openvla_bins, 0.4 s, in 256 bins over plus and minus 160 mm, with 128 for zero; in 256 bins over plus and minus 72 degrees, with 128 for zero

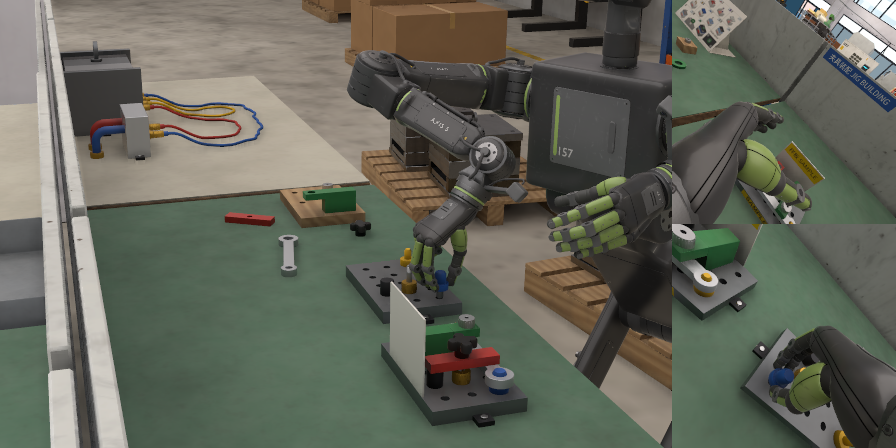R 176 96 1725, 1 94 33, -90 15 -41, 21, tips 14 27 125, 24 62 126, 6 64 125, -10 43 56, -22 42 51. L 306 -14 1396, -91 23 34, 26 -31 91, 96, tips 15 12 123, 21 -106 124, 4 -106 125, -13 -107 122, -28 -104 102. Base. Camera 710, -1 -94 -33

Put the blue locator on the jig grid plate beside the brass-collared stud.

128 132 129 128 128 128 15 128 128 128 128 128 128 128 128 128 128 128 128 128 128 128 128 128 128 128 128 128 255 128 128 128 128 128 128 128 128 128 128 128 128 128 128 128 128 128 128
